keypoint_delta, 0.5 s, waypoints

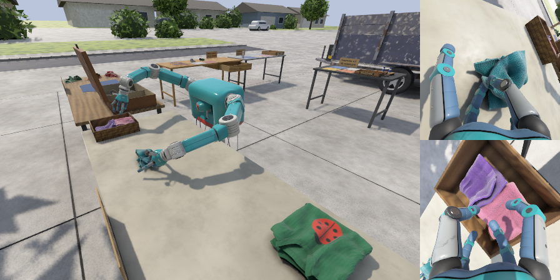R -642 502 1321, -33 91 -24, 75 41 52, 25, tips 0 -32 123, 43 0 123, 0 7 123, -43 0 124. L -314 598 842, -75 56 35, -51 -83 23, 1, tips 0 4 125, 77 0 121, 0 -10 124, -81 0 120. Base. Camera 640, 0 49 87, 100 1 0

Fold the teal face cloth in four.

R501498501488492490516507508t500503500i550500487m500523500r450500487 L501495501502506496498499498t500480487i498500501m500527482r496500497 B500500500
